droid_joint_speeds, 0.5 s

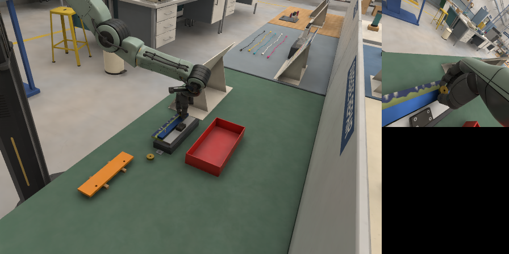R joints 40 38 44 33 -100 -119, 554 -267 75, 1 0 -100, 19 98 1, 19, tips 20 36 149, 32 74 150, 8 74 150, -13 51 68. Torso joints 825. Base. Camera 118 -1179 712, 38 72 -57, 91 -41 10

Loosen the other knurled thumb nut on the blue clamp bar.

[-0.07, 0.26, -0.50, -0.17, 0.01, -0.49, 0.97, 0.000, 0.000, 0.000, 0.000, 0.000, 0.000, 0.000, 0.000, 0.000, 0.000, 0.000, 0.000, 0.000, 0.000, 0.000, 0.000]
